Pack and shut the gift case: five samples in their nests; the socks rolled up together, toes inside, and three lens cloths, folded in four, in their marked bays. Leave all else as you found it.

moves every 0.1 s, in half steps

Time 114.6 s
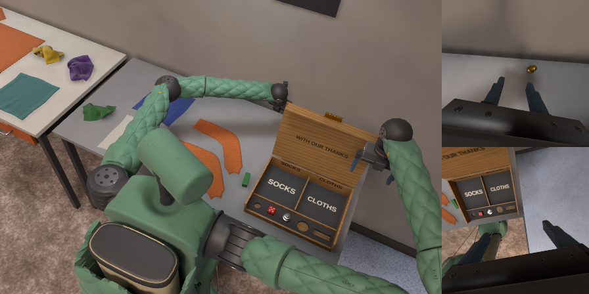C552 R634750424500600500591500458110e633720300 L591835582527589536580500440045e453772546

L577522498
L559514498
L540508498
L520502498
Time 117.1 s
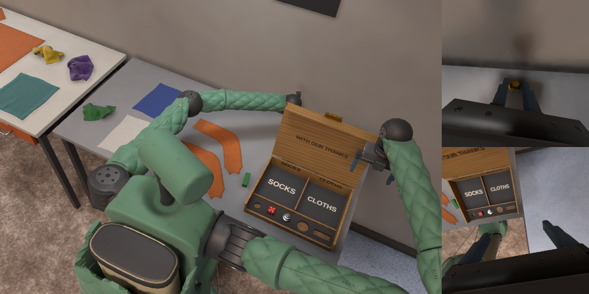C552 R634750424500600500591500458110e633720300 L611854586527589537580500441021e474782537

hold
L498496498500500500494
hold
hold
L496496499500500500494
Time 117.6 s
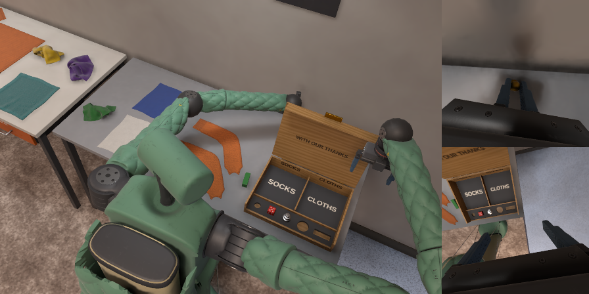C552 R634750424500600500591500458110e633720300 L611854586527589537580500441019e474783537

hold
hold
L498496498
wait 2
L495482495
L491464494
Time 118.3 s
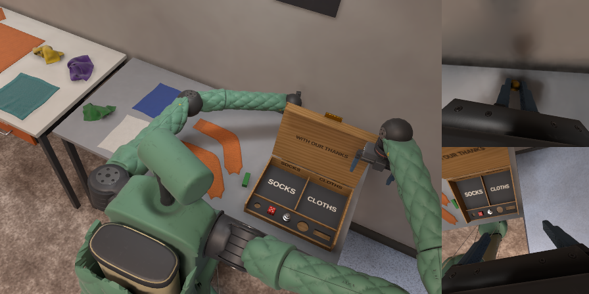C552 R634751424500600500591500458110e633720300 L611852586527589537580500440019e474782537

L482438491
L471422488
L452418483
L433430483
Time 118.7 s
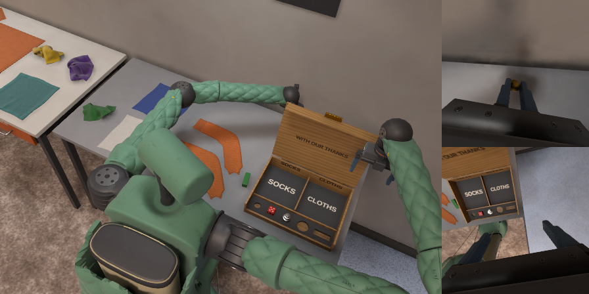C552 R634750424500600500591500458110e633720300 L604838583527589537580500441019e466774541

L418446486
L410460488
L401470488
L401476486
